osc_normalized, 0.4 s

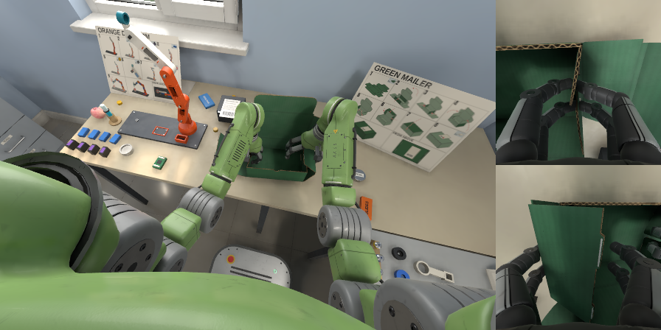R 546 -94 81, 3 19 -98, -15 97 19, 95, tips 19 -56 146, 18 56 146, -18 57 147, -18 -56 147. L 512 109 35, 2 -1 -100, -7 100 -1, 0, tips 18 -1 138, 18 -14 143, -18 -7 139, -18 7 138. Base. Camera 95 16 727, 48 12 -87, 24 -97 0

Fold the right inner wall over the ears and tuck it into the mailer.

[0.052, -0.397, 0.155, 0.164, 0.023, -0.002, -0.50, 0.000, 0.000, 0.000, 0.000, 0.000, 0.000, 0.000, 0.000, 0.000, 0.000, 0.000, 0.000, 0.000, -0.003, 0.000, 0.000, 0.000, 0.000, 1.00, 0.000, 0.000, 0.000, 0.000, 0.000, 0.000, 0.000, 0.000, 0.000, 0.000, 0.000, 0.000, 0.000, 0.000, 0.000]
